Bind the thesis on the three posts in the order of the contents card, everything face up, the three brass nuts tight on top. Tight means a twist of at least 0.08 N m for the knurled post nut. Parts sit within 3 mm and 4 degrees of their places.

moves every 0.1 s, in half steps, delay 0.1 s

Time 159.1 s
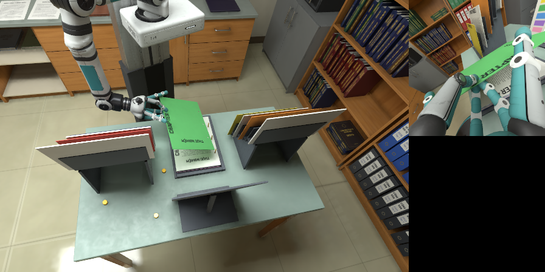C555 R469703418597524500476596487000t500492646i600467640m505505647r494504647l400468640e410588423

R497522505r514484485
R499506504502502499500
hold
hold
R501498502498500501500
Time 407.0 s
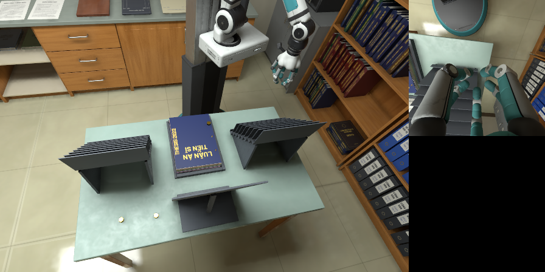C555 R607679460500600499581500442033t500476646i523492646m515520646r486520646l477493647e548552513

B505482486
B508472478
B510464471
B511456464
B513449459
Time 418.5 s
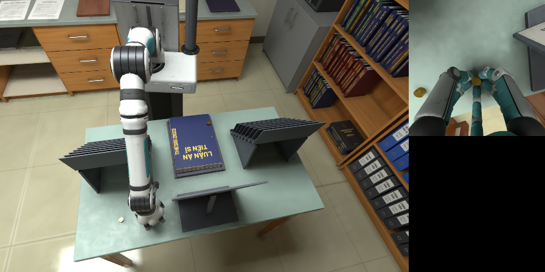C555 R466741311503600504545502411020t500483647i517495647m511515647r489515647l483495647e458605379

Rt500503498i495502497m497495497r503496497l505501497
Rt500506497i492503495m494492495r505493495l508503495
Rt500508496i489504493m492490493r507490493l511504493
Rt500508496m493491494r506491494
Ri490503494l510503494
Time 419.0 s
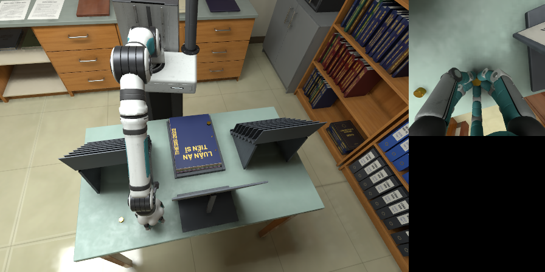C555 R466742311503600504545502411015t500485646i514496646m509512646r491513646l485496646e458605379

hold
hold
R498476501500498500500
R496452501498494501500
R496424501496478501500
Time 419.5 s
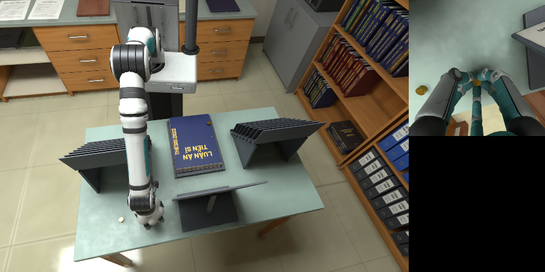C555 R466737311502600503547502412015t500485646i514495646m509512646r491513646l485496646e458601381

R495406504496460501500
R492394502496448501500
R490392503498442501500
R490392503498442501500
R491392505500444500500
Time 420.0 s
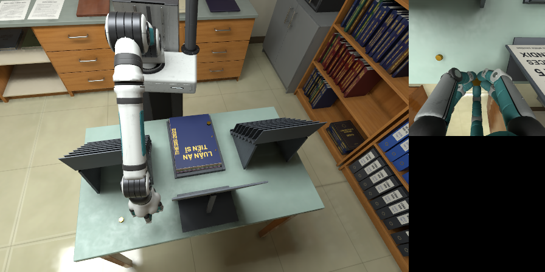C555 R465713311501600501578500438015t500485646i514495646m509512646r491513646l485496646e457588389

R493392511501450502500
R498392513501460502500
R509396520
R518404530502504499500
R531420544500536500500t500508496i491503495l510502495
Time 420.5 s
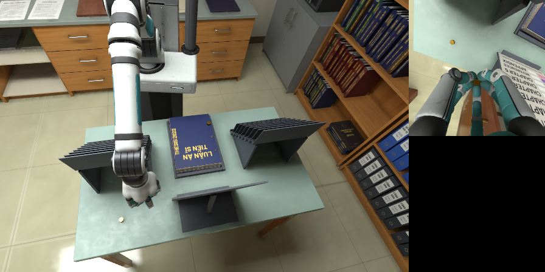C555 R466682316500600501594501465015t500485646i514495646m509512646r491513646l485496646e456571405

R546440557500562500500
R556468568499572498500
R563490576499568498500
R565508582500544500500
R563520583
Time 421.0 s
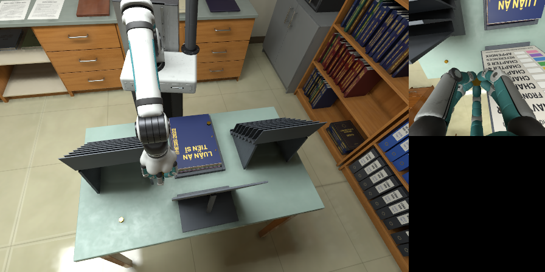C555 R480674331500600499564500423015t500485646i514495646m509512646r490513646l485495646e459563418

R558530582500490500500
R554534583499470498500
R553538584501454497500
R551538584502444499500
R549540585500438500500
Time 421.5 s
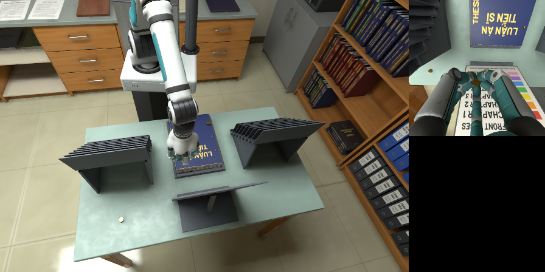C555 R496684353500600499579500439015t500485646i514495646m509512646r490513646l485495646e463559428

R549538585500434500500
R549538585502430499500
R547538586502428499500
R547538588500428500500
R547538588499428498500
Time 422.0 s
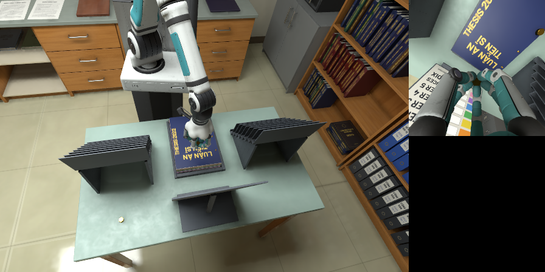C555 R510695376499600499600501498015t500485646i514495646m509512646r490513646l485495646e469558433

R547540586502428499500
R549540585502428499500
R548538583502430499500
R544534578503434501500
R533528563501448502500
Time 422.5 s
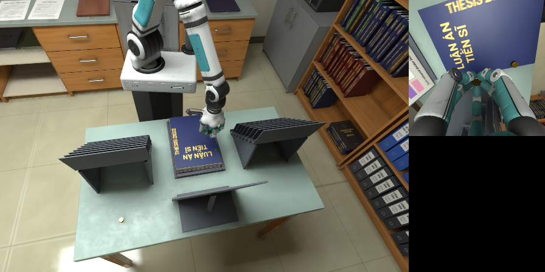C555 R523706399499600500579501561015t500485646i514495646m509512646r490513646l485495646e477559436

R522520543500464500500
R511508522502482499500
R502500508t500509495i491502495m493491493r506492495l510502495
hold
hold
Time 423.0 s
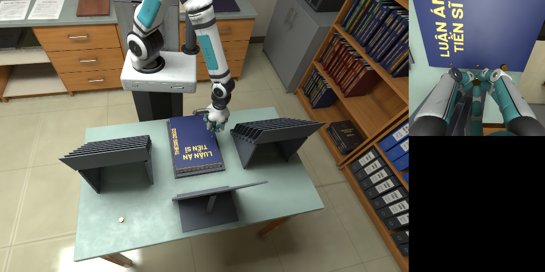C555 R528709407498600500563501577015t500485646i514495646m509512646r490513646l485495646e483561438

hold
hold
hold
R499500498
hold
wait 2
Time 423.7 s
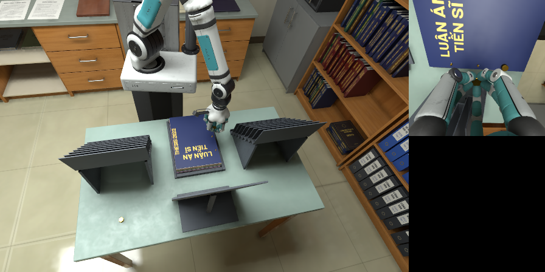C555 R528710406498600500563501577015t500485646i514495646m509512645r490513646l485495646e483561437

R497512503
R497528503
R497544503
R497552505i492503496m493492495r505492495
R496548506
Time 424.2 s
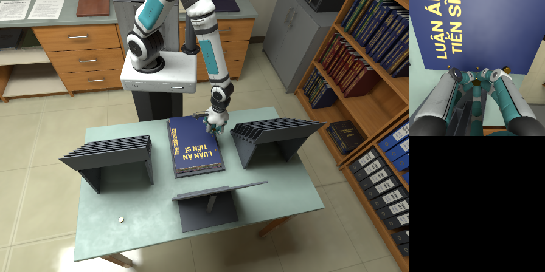C555 R528717407498600500563501577015t500485646i514495646m509512645r490513646l485495646e490566433

R495536504500496500500
R497522503500476500500
R498510501502456499500
R499504498502448499500
R499502498499446498500
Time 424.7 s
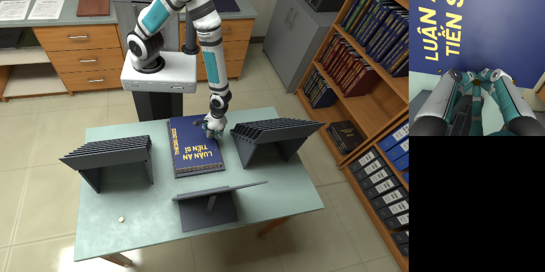C555 R528724407498600501549501587015t500485646i514496646m509513646r490513646l485495646e494569431

R500502500499446498500
R499500504500446500500i492502496m494490494r506492495
R499500504502444499500
R497502505502444499500
R494502502500446500500
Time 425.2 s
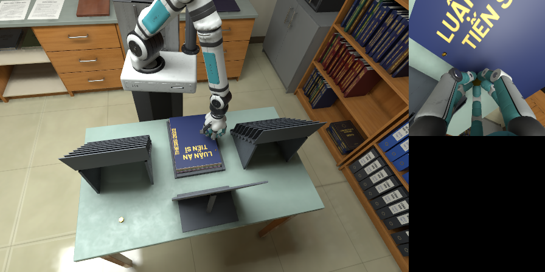C555 R528725407498600500500500600015t500485646i514496646m509512646r490513646l485495646e494569430

R492502501500448500500
R494502500502448499500
R497502499502446499500
R499502498500446500500
R500504500500450500500
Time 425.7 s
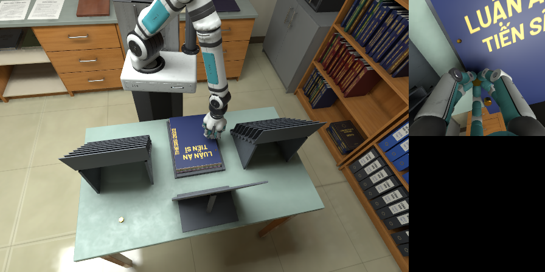C555 R528725407498600500447499585015t500485646i514496646m509512646r490513646l485495646e494569430

R499500503500468500500
R499498503500488500500
Ri491501495m493491494l509503495
hold
R499498503500508500500
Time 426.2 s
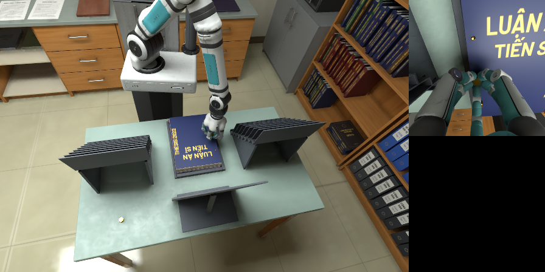C555 R528726407498600500432499573015t500485646i514495646m509512646r490513646l485495646e495570430

R499498503499544498500
R499500503499584498500
R499500503499604498500
R499500503497608499500
R499500503497608499500i492504496m492492494r504492496
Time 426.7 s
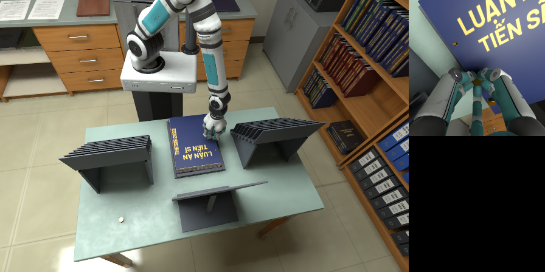C555 R528726407499600500476499597015t500485646i514494646m510512646r492513646l485496646e495570430

R499500503499608498500
R499500503499608498500
R499500503499608498500
R499500503499608498500t500510494m491492494r503492495l510501495
R498500501500608500500
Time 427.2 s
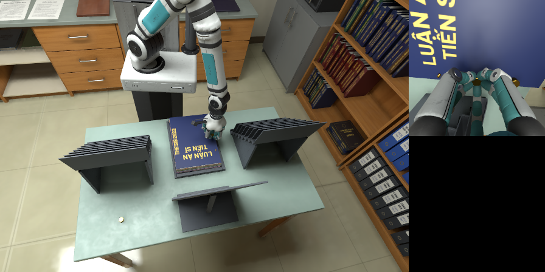C555 R528726407500600500575500566015t500485646i514494646m510512646r491513646l485496646e494570430

R500498500502606499500
R500498500499606498500
R498500501499606498500
R498500501500606500500
R500498500500606500500
